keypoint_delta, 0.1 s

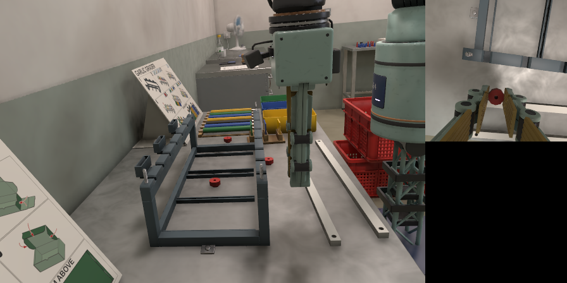R 132 253 548, 0 100 3, 11 -3 99, 27. Base. Camera 372, -3 32 95, 100 9 0

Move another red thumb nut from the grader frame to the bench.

R502551499503499521497501468 B500500500
